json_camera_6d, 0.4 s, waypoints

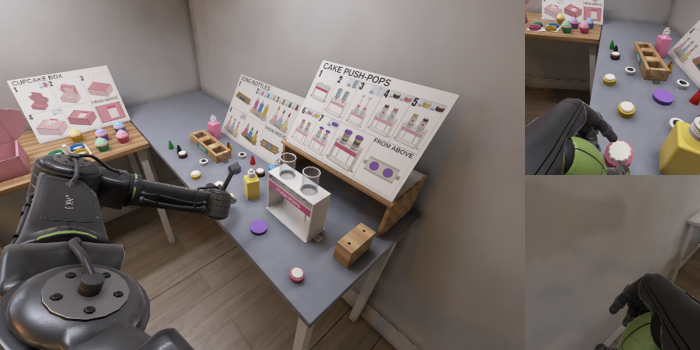R 669 300 210, 24 29 93, 92 24 -31, 26, tips 15 18 124, 15 75 126, 6 43 74, -10 40 66, -21 39 59. L -115 73 837, 38 27 88, 82 35 -46, 17, tips 15 -24 124, 16 -69 126, 7 -44 67, -10 -41 60, -22 -40 54. Base. Head 42 38. Camera 1415, 0 -79 -61
{"right": {"position": [0.669, 0.300, 0.210], "rotation": [0.316, -0.926, 0.208, 0.918, 0.244, -0.311], "gripper": 0.026, "thumb": [0.015, 0.018, 0.124], "index": [0.015, 0.075, 0.126], "middle": [0.006, 0.043, 0.074], "ring": [-0.010, 0.040, 0.066], "little": [-0.021, 0.039, 0.059]}, "left": {"position": [-0.115, 0.073, 0.837], "rotation": [0.433, -0.897, 0.088, 0.817, 0.349, -0.459], "gripper": 0.017, "thumb": [0.015, -0.024, 0.124], "index": [0.016, -0.069, 0.126], "middle": [0.007, -0.044, 0.067], "ring": [-0.010, -0.041, 0.060], "little": [-0.022, -0.040, 0.054]}, "base": [0.000, 0.000, 0.000], "head": [0.730, 0.658]}

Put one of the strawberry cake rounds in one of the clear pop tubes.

{"right": {"position": [0.669, 0.301, 0.210], "rotation": [0.317, -0.925, 0.207, 0.918, 0.245, -0.310], "gripper": 0.027, "thumb": [0.015, 0.018, 0.124], "index": [0.015, 0.075, 0.126], "middle": [0.006, 0.043, 0.074], "ring": [-0.010, 0.040, 0.066], "little": [-0.021, 0.039, 0.059]}, "left": {"position": [-0.015, 0.013, 0.732], "rotation": [0.549, -0.836, 0.007, 0.688, 0.446, -0.573], "gripper": 0.003, "thumb": [0.016, -0.029, 0.124], "index": [0.016, -0.061, 0.124], "middle": [0.007, -0.044, 0.067], "ring": [-0.010, -0.041, 0.060], "little": [-0.021, -0.041, 0.054]}, "base": [0.000, 0.000, 0.000], "head": [0.728, 0.658]}
